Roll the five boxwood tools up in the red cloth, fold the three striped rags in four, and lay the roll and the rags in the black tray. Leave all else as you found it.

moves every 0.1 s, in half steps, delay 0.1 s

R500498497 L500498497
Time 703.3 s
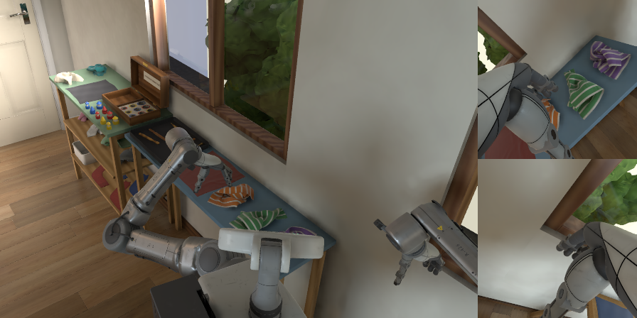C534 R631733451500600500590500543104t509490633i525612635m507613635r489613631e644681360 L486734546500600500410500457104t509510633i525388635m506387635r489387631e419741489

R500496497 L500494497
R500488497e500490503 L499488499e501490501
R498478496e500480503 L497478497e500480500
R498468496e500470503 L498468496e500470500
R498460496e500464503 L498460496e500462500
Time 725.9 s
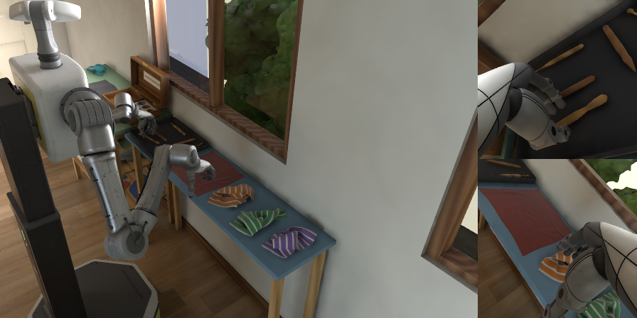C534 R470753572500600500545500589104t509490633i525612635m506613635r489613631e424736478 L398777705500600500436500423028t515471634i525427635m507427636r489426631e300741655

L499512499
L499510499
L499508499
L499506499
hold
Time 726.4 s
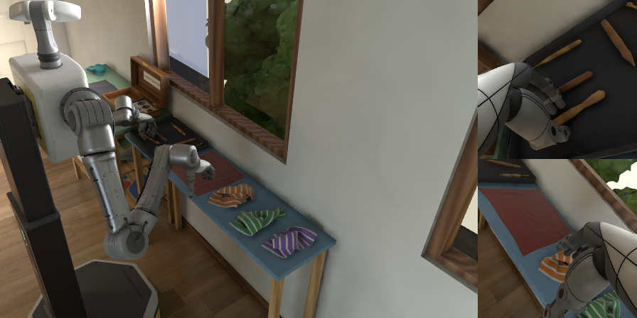C534 R470753572500600500545500589104t509490633i525612635m506613635r489613631e424736478 L398780705500600500436500423028t515471634i525427635m507427636r489426631e300741654

hold
Lt500498500i500501500m500502500r500502500
Lt501495500i500504500m500505500r500505500
Lm500505500
Lt501495500i500504500m500505500r500505500
Lt501495500i500504500m500505500r500505500
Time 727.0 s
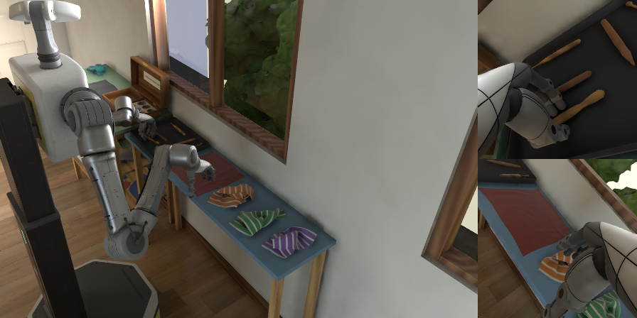C534 R470753572500600500545500589104t509490633i525612635m506613635r489613631e424736478 L398781705500600500436500423022t515469634i525430635m506432636r489430631e300741653

Lt501495500i500504500m500505500r500505500
Lt501495500i500504500m500506500r500505500
Lt501494500i500505500m500506500r500505500
Lt501494499i500505500m500506499r500505500
Lt500498499i500505500m500500499r500505500
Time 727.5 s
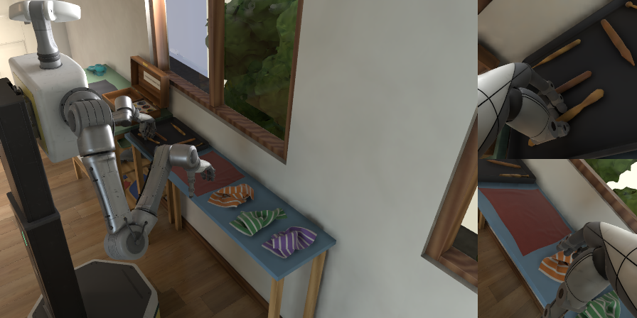C534 R470753572500600500545500589104t509490633i525612635m506613635r489613631e424736478 L398780705500600499436500423011t516465635i525436635m507439636r489438631e300741654

Lt501495499i499501500m500502499r500505500
Lt501489497i499503498m500504498
Lt502484495i499505497m500506498
Lt502481494i499507497r500503499
Lt502482495m499506498
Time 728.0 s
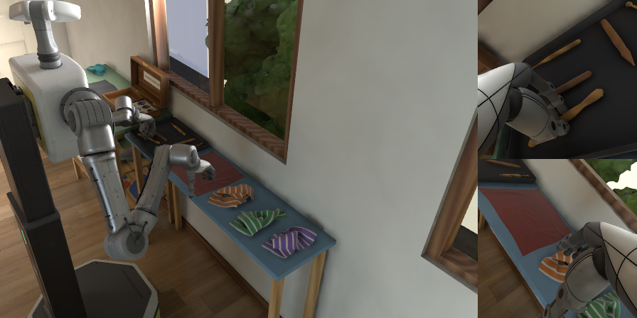C534 R470753572500600500545500589104t509490633i525612635m506613635r489613631e424736478 L398780705500600500436500423009t516464635i525438635m507440636r489443632e300741654

Lt502483495
Lt502483495
Lt502483495
Lt501483495m500506497r500503499
Lt501483495
Lt501483495
Lt501483495
Lt501483495
Lt501483495
Lt501483495
Lt501483495
L499500499t501483495
L499498499t501483495
L497494500t501483495
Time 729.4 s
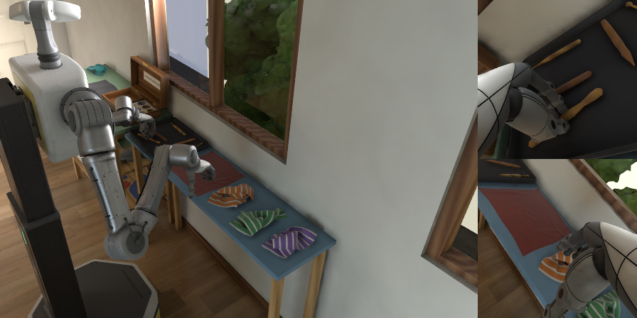C534 R470753572500600500545500589104t509490633i525612635m506613635r489613631e424736478 L398780705500600500436500423008t516463635i525438635m507440636r489444632e300741654

L497490500t501484494e498496509
L499486499t500487496i499506498e498494511
L499486499t498498499i500501500m500504499
L501480499t499500500r500499500
L503472497t499498499i500501500
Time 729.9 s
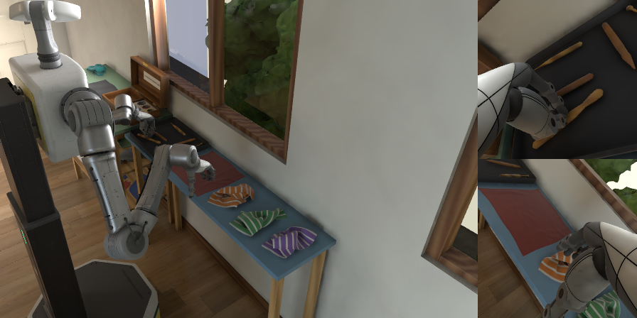C534 R471753572500600500545500589104t509490633i525612635m506613635r489613631e424736478 L398778705500600500436500423000t518454632i524442634m506444634r489447631e299741655

L505466494t499504502i500498501m500500501r500498501
L507464493t500501502i500501501m500501501
L504468493i500502501
L502476494t500497500i500504500
Lt500497499i500502499m500501499
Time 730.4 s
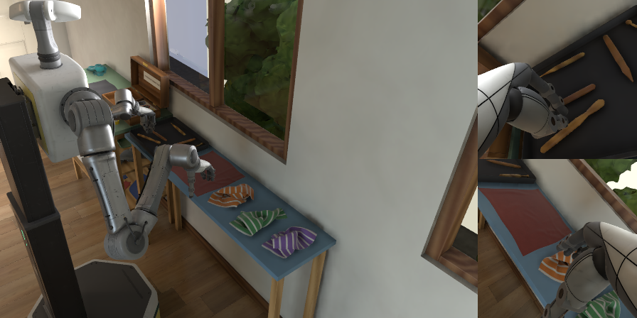C534 R471753572500600500545500589104t509490633i525612635m506613635r489613631e424736478 L399770704500600500436500423000t517456634i525441636m507445636r489445632e301740657

Lt501491497i499504498m500503498
L499498499t501486495i499507497m500504498
Lt500495498i499503499m500502499
Lt500498500i500501500m500501500
Lt499504501i500493502m499504497r500501499
Lt496519503i500478504m498511484r500509491
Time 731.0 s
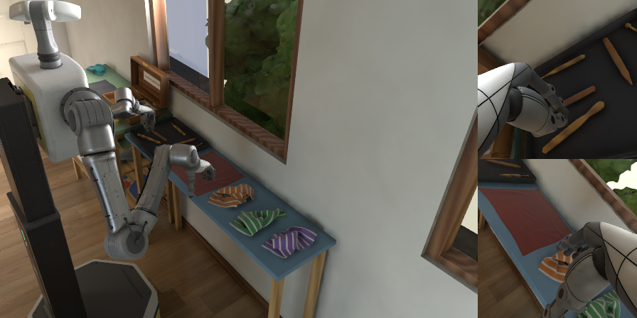C534 R470753572500600500545500589104t509490633i525612635m506613635r489613631e424736478 L399769704500600500436500423000t518454634i525442635m507446635r489445632e302740658

Lt493540502i496459502m498514464r500519469
Lt492547499i493457498m500505454r501514451
Lt495536496i494470496m502496464r501502455
Lt497520496i495484496m502495485
Lm501498496
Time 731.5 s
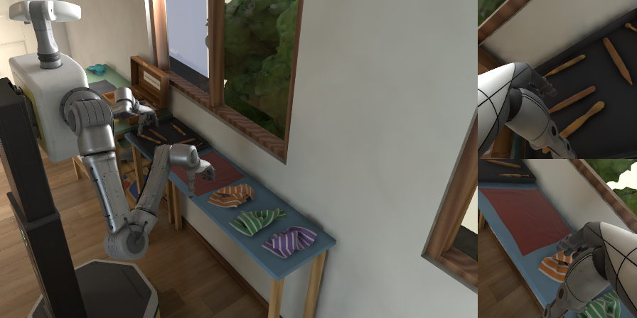C534 R470753572500600500545500589104t509490633i525612635m506613635r489613631e424736478 L399769704500600500436500423066t509506634i519392636m506455583r490460578e302740658

Lm500499498r500498497
Lt500499500i499502500r499498497
L499500499t501496501i500505501
Lt501493501i499508501
L497502500t502491500i500509500
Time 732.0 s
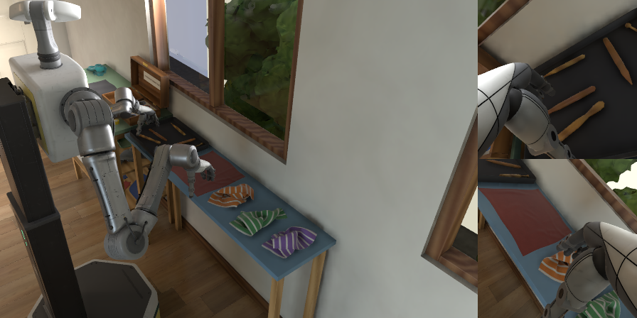C534 R470753572500600500545500589104t509490633i525612635m506613635r489613631e424736478 L399769704500600500436500423068t509507634i516392635m506453580r489457571e302740658

L497502500500498500500t502490500i500511500
L497502500t501491500i500510498
L499504499500498500500t502491497i500510495
L497506500500498500500t502490493i500510491
L496506499500496500500t502490490i500510490
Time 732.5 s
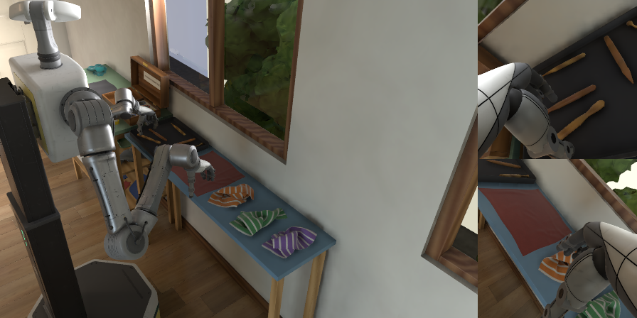C534 R470753572500600500545500589104t509490633i525612635m506613635r489613631e424736478 L399770704500600499437499422043t512491633i516410632m506453580r489456571e302740657

L496506499t502491491i500510494
L496508499500496500500t502490494i501510497
L496508502500496500500t501491498i501510500
L496508502501496499500i501506500
L497508500501496499500t501496500i501503500
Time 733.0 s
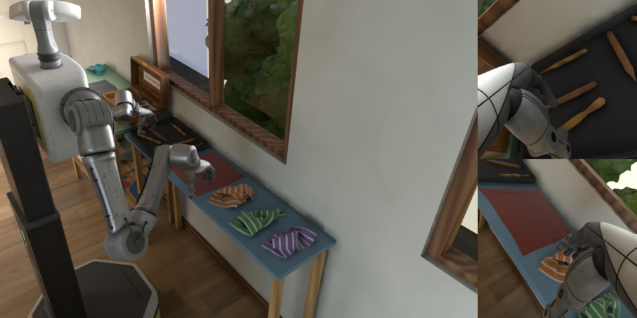C534 R470753572500600500545500589104t509490633i525612635m506613635r489613631e424736478 L398772705500600499440499420020t515476622i517426624m506453580r489456571e302741655

L496508499t500497500
L494506500500496500500t500502500i500502500
L496506502t499501499i500505498m500500499r500500499
L497508500500496500500t500498500i499501500m500499500r501500500
L497508500t500497500i500501500
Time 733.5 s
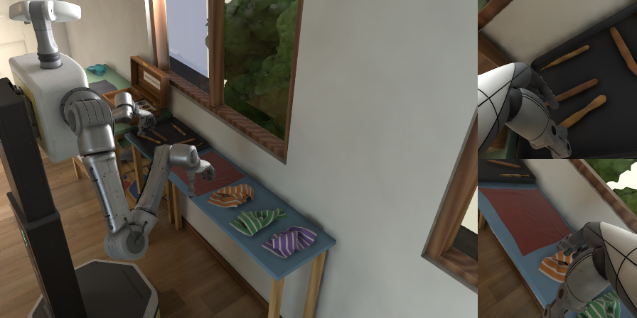C534 R470753572500600500545500589104t509490633i525612635m506613635r489613631e424736478 L398775705500600500442500418017t516475622i518430623m507453580r489456571e302742654

L497506500500496500500t500494499i500504499m500500499r500500499
L497506500t500499500i500499500m500500501r499500500
L497506500500498500500t500499500m500500501
L496504499500498500500r500500501
L497502500
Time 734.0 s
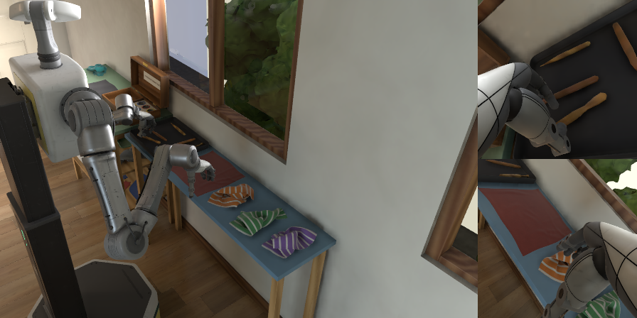C534 R471753572500600500545500589104t509490633i525612635m506613635r489613631e424736478 L397777705500600499444499417014t516471622i518429623m507453580r489457571e302743652

L497502500500498500500
L497502500
hold
hold
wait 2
L499502499
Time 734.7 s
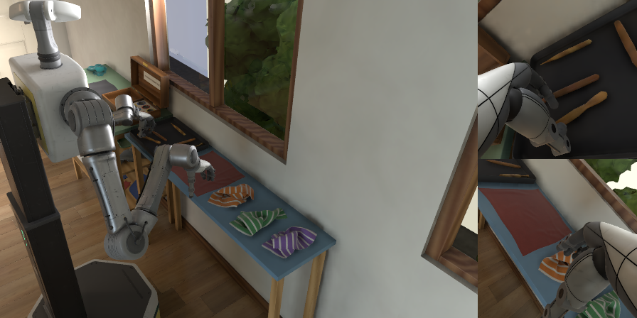C534 R470753572500600500545500589104t509490633i525612635m506613635r489613631e424736478 L397778705500600499445499416014t516471622i518428624m507453580r489456571e302743652

L499504499
L500510500
L500512500
L500514500
L499516501
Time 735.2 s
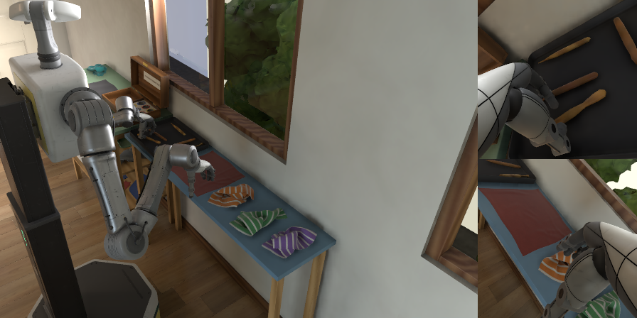C534 R471753572500600500545500589104t509490633i525612635m506613635r489613631e424736478 L397780705500600499445499416014t516471622i518428624m507453580r489456571e302743651

L499516501
L500514500
L499510499
L499508499
L499504499
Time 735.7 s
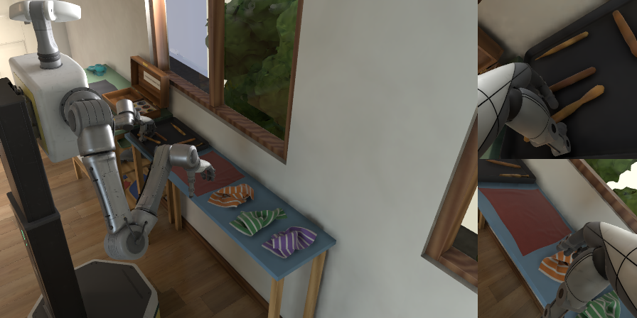C534 R471753572500600500545500589104t509490633i525612635m506613635r489613631e424736478 L397784706500600499445500416014t516471622i518428623m507453580r489456571e302743650

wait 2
Lt501497500i500502501
Lt501495500i500504501
hold
Lt501496500i501504500
Lt501496500i501504500
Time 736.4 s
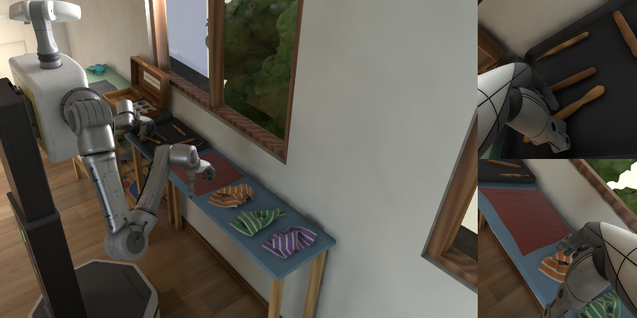C534 R471753572500600500545500589104t509490633i525612635m506613635r489613631e424736478 L397784706500600500445500416008t517467622i518431623m507453580r489456571e303743650

Lt500496500i500504500
Lt501496501i500504501
Lt501496500i500503501
Lt500499499i500501500
Lt500496498i500503498m500500497r500500497
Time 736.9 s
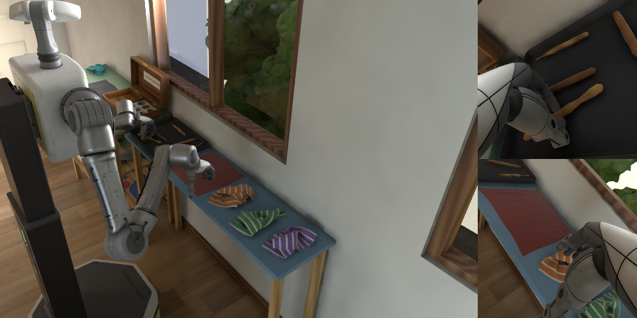C534 R471753572500600500545500589104t509490633i525612635m506613635r489613631e424736478 L397784706500600500445500416002t518462623i519435624m507453580r489456571e302743650

Lt500496498
Lt500495499i500504499m500500496r500500497
Lt500496499m500500497r500500497
Lt500496499m500500497r500500497
Lt500496499m500500497r500500497
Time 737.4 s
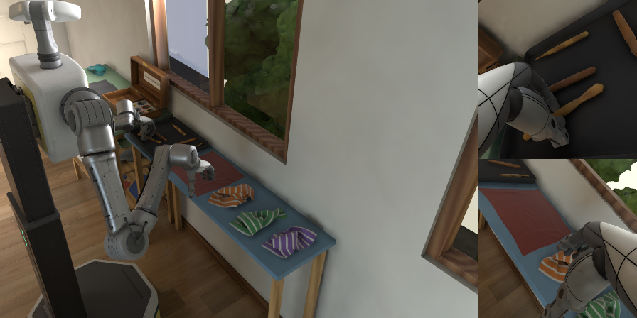C534 R471753572500600500545500589104t509490633i525612635m506613635r489613631e424736478 L397784706500600500445500416001t518461622i519436623m507453576r489456568e302743650

Lt500496499i501504499m500500497r500499497
hold
Lt500496499m500500497r500499498
hold
Lt500496499m500499498r500499498
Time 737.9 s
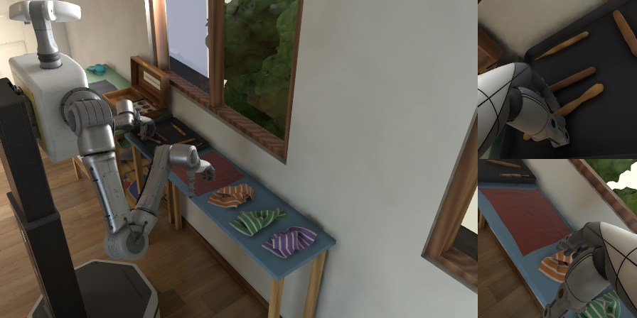C534 R470753572500600500545500589104t509490633i525612635m506613635r489613631e424736478 L397784706500600500445500416001t518461622i519436623m507453572r489455563e302743650

hold
hold
L499498499
L499494499
L499488499
L499480499
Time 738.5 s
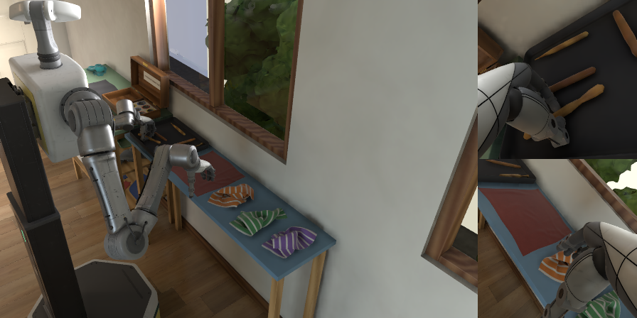C534 R471753572500600500545500589104t509490633i525612635m506613635r489613631e424736478 L397784706500600499445499416001t518461622i519436623m507452570r489454561e303743650

L499476499
L499476499
L500474497
L501472499
L503470497
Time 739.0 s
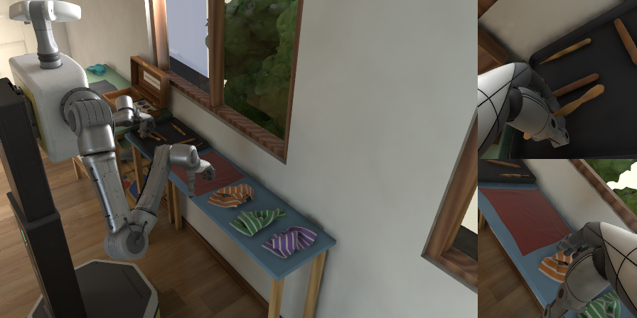C534 R470753572500600500545500589104t509490633i525612635m506613635r489613631e424736478 L397778705500600499445500416001t518461622i519436623m507452570r489454561e303743651

L504470496
L504474496e505496512
L503482497
L500490497
L499496499
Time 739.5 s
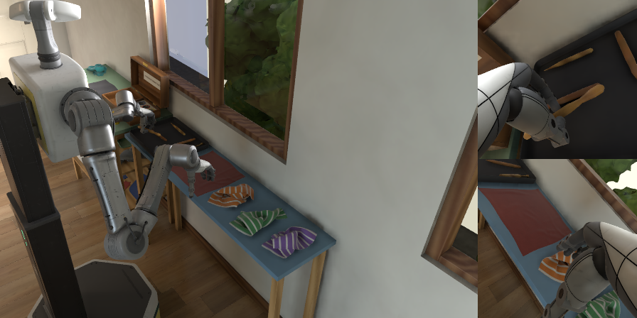C534 R471753572500600500545500589104t509490633i525612635m506613635r489613631e424736478 L398772705500600499445500416001t518461622i519436623m507452570r489454561e304742654

hold
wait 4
L497498500
hold
hold
hold
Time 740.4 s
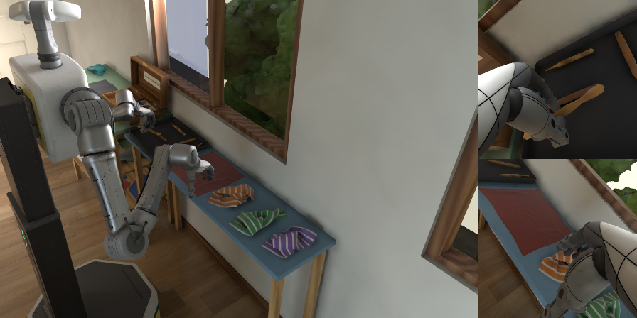C534 R470753572500600500545500589104t509490633i525612635m506613635r489613631e424736478 L398771705500600499445499416001t518461622i519436623m507452570r489454561e304742654

L504498496
L509498490
L517498481500502500500
L525496472500504500500
L535494464500506500500
L543494458501508499500
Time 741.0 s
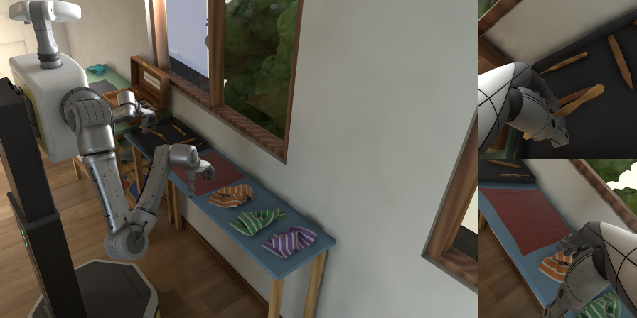C534 R470753572500600500545500589104t509490633i525612635m506613635r489613631e424736478 L402771702500600499444499417001t518461622i519436623m507452570r489454561e307743653

L547496453500508500500
L552496447500508500500
L556494443500510500500e545508494
L557494441500510500500
L557494441499510499500
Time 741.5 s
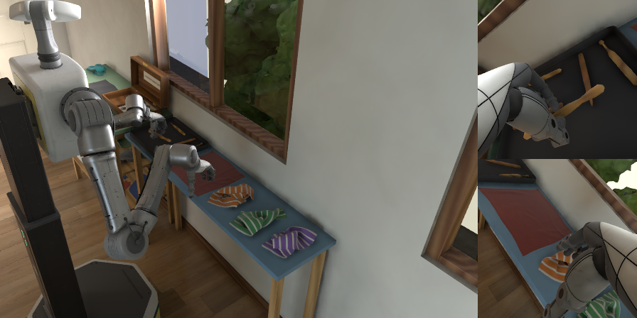C534 R471753572500600500545500589104t509490633i525612635m506613635r489613631e424736478 L415770689500600500438500422001t518461622i519436623m507452570r489454561e317746650

L559494440499510499500
L557496441500510500500
L558496444500508500500
L553496446499508499500
L551496449499508499500e545498494
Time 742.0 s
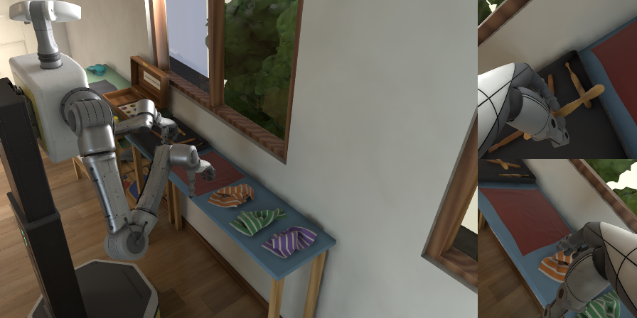C534 R471753572500600500545500589104t509490633i525612635m506613635r489613631e424736478 L431769674499600500432500427001t518461622i519436623m507452570r489454561e331747646

L548500449499506499500e539490516
L549502450500506500500e541488523
L549504450500506500500e543484527
L552506447499506499500e547484520
L552508447499506499500e550480523
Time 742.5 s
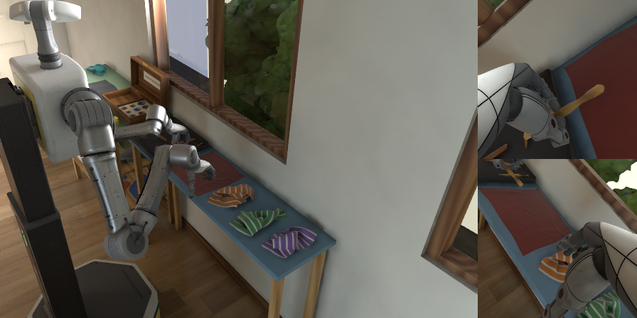C534 R471753572500600500545500589104t509490633i525612635m506613635r489613631e424736478 L445770661499600500427499431001t518461622i519436623m507452570r489454561e342745649

L552510447499508499500e553476528
L549512450e553476525
L547512453499504499500e550484504
L541514456499506499500
L534514461
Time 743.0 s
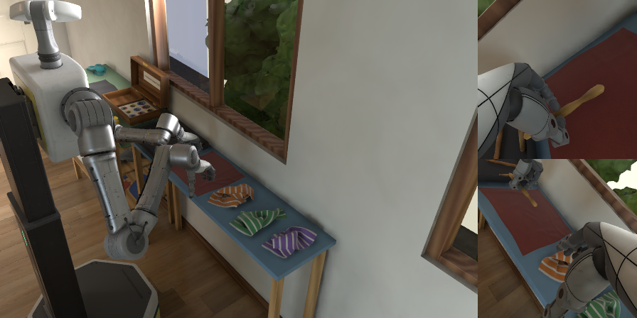C534 R471753572500600500545500589104t509490633i525612635m506613635r489613631e424736478 L459773647499600500424499435001t518461622i519436623m507452570r489454561e355740654

L527512470
L520512478501502499500
L512512484
L508514488
L505516491499500499500
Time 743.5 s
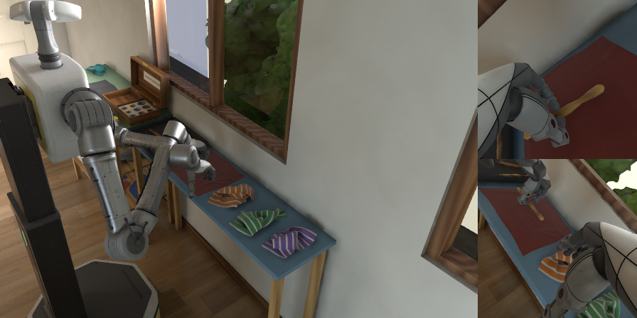C534 R471753572500600500545500589104t509490633i525612635m506613635r489613631e424736478 L466777640499600500422500437001t518461622i519436623m507452570r489454561e362740649

L504516493
L502516494
L502516494
L501516493
L500514494
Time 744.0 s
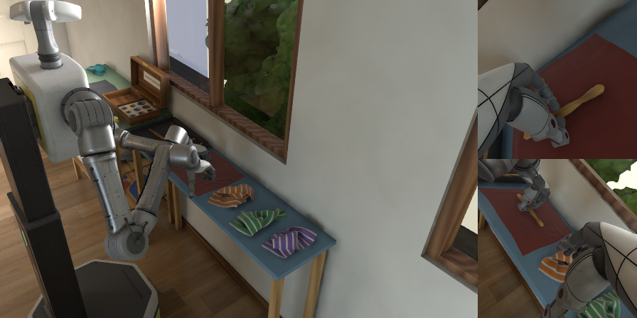C534 R471753572500600500545500589104t509490633i525612635m506613635r489613631e424736478 L468782638500600500422500437001t518461622i519436623m507452570r489454561e363740647

L500508497
L500504497
L499502499
hold
hold
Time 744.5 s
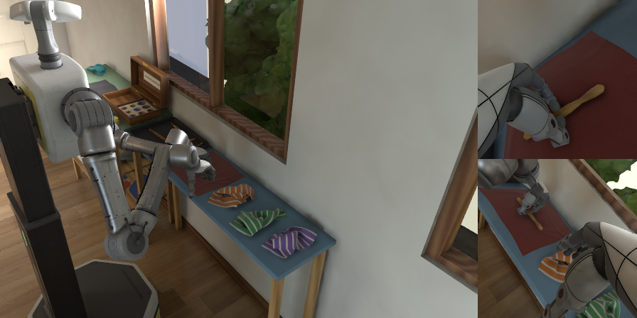C534 R471753572500600500545500589104t509490633i525612635m506613635r489613631e424736478 L468784637500600500422500437001t518461622i519436623m507452570r489454561e363740645

hold
hold
hold
L497498503
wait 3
Lt500498499i500502499
Lt500499500i500501500
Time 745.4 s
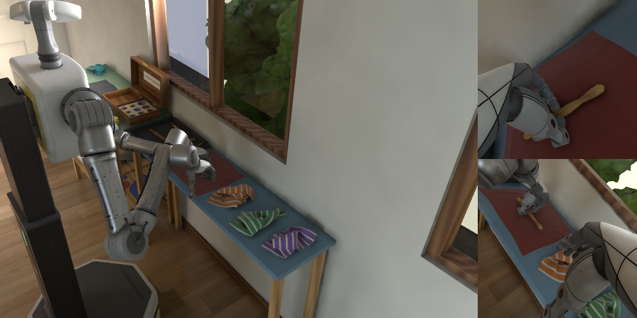C534 R471753572500600500545500589104t509490633i525612635m506613635r489613631e424736478 L468784637500600500422500437001t518461622i519436623m507452570r489454561e363740646

Lt500501500i500499500
Lt500501500
Lt500501500i500499500
Lt500501500i500499500
Lt499505500i499495500
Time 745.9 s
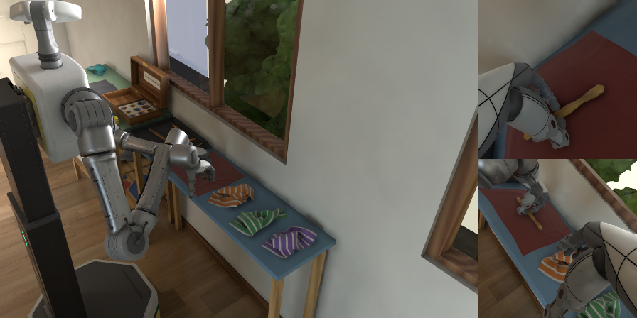C534 R471753572500600500545500589104t509490633i525612635m506613635r489613631e424736478 L468784637500600500422500437004t517463623i519434623m507452570r489454561e363740646

Lt499507500i499494500m500501505r500501505
Lm500501507r500501506
Lm500501508r500501506
Lm500500505r500501505
Lm500500503r500501504
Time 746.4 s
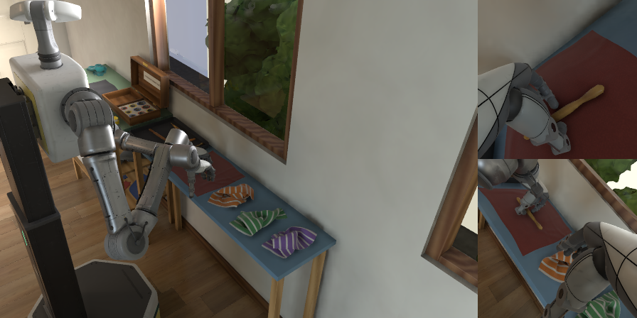C534 R471753572500600500545500589104t509490633i525612635m506613635r489613631e424736478 L468784637500600500422500437013t516470623i518428624m507453578r489456568e363740646

Lm500500502
hold
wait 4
L497494500
L497488500
L496480502
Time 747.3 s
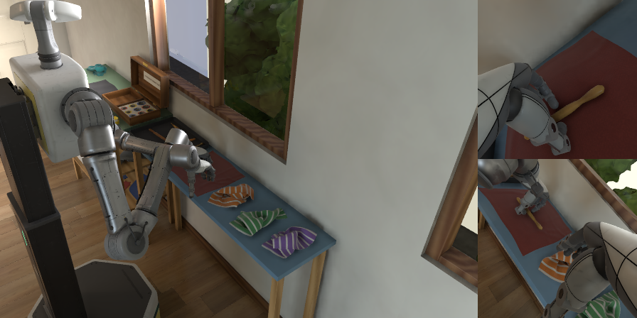C534 R471753572500600500545500589104t509490633i525612635m506613635r489613631e424736478 L468784637500600500422500437013t516470623i518428624m507453580r489457571e363740646

L496476502e505494512
L495472503
L496470504
L496472504
L493476507
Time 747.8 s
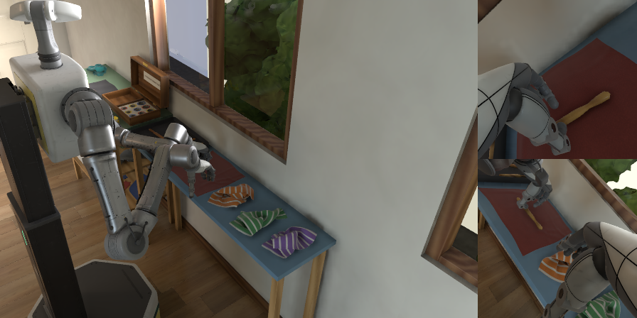C534 R471753572500600500545500589104t509490633i525612635m506613635r489613631e424736478 L468777638500600500422500437013t516470623i518428624m507453580r489457571e363739648

L488478513
L480480522
L471482533500498500500e479496532
L462484546e470494546
L454484558500498500500e460494548
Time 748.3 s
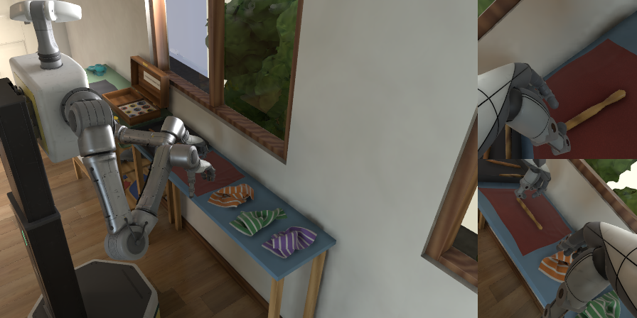C534 R471753572500600500545500590104t509490633i525612635m506613635r489613631e424736478 L463772644500600500423500436013t516470623i518428624m507453580r489457571e360739652

L449484564e453498544
L447486568500498500500e449496543
L445488571
L446490567500496500500
L449494564
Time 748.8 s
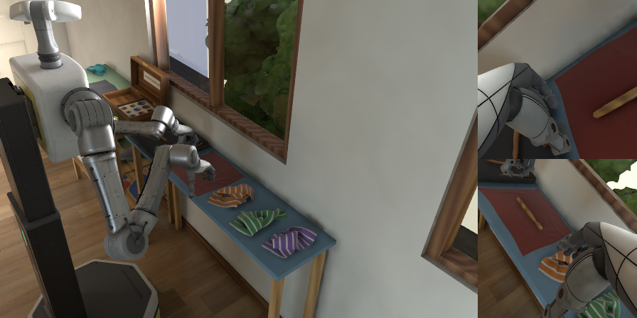C534 R471753572500600500545500589104t509490633i525612635m506613635r489613631e424736478 L450769661500600500424500435013t516470623i518428624m507453580r489457571e347738663

L453496560
L453500560501498501500e451486534
L451500561
L450500563500498500500
L449500564
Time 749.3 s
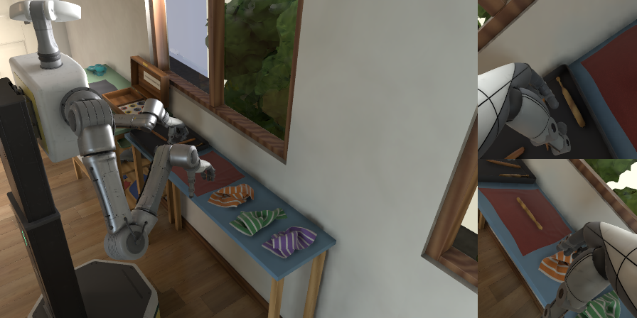C534 R471753572500600500545500590104t509490633i525612635m506613635r489613631e424736478 L437769677500600500425500434013t516470623i518428624m507453580r489457571e333736671

L447502566500498500500
L447502566
L449502564500496500500e448476529
L450502563
L451504561
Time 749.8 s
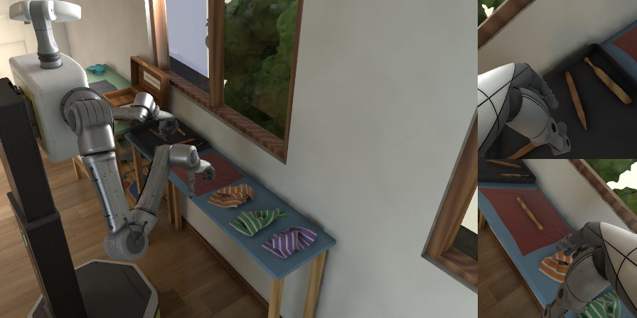C534 R470753572500600500545500589104t509490633i525612635m506613635r489613631e424736478 L424770694500600500427500432013t516470623i518428624m507453580r489457571e318731678

L455504557
L461504551500498500500
L463504545
L468506539
L476504530
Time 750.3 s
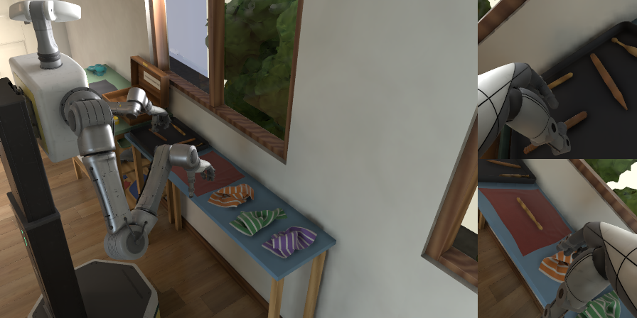C534 R470753572500600500545500589104t509490633i525612635m506613635r489613631e424736478 L413771707500600499427499431013t516470623i518428624m507453580r489457571e307725682

L481506521
L485510514
L488516511
L492520509
L493522507
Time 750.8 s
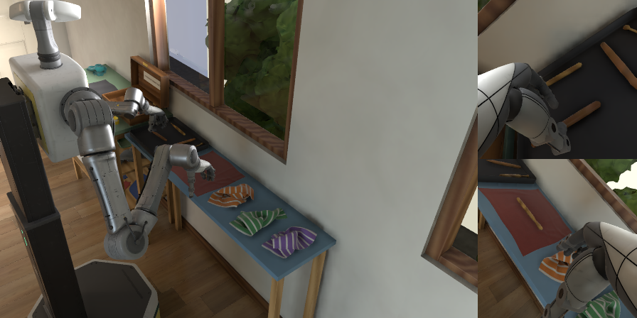C534 R470753572500600500545500589104t509490633i525612635m506613635r489613631e424736478 L409775713500600499427499431013t516470623i518428624m507453580r489457571e303724682

L495520503
L496514502
L499506499
hold
hold
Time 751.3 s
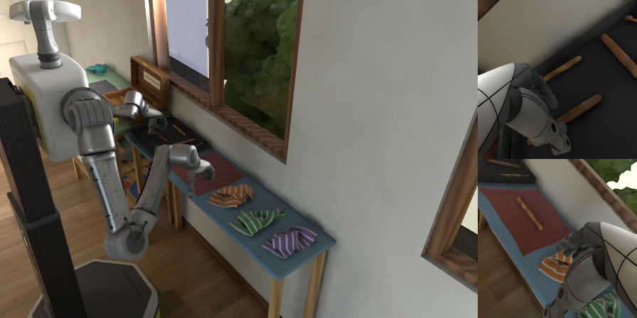C534 R470753572500600500545500589104t509490633i525612635m506613635r489613631e424736478 L408779713500600499427500431013t516470623i518428624m507453580r489457571e302725681

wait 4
L500498497
hold
hold
hold
L499504499
L499510499
L499516499
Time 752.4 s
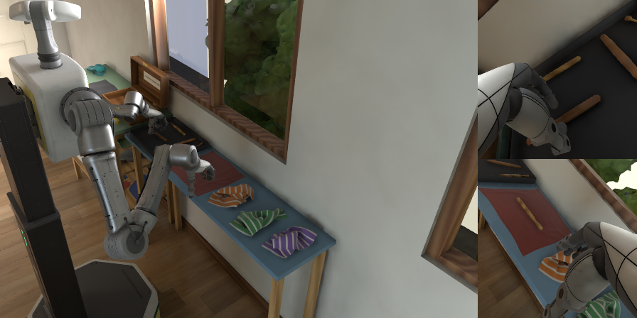C534 R470753572500600500545500589104t509490633i525612635m506613635r489613631e424736478 L409779713500600499427500431013t516470623i518428624m507453580r489457571e302725681

L499518499e504504498
L499518499e504502498
L500514500
hold
hold
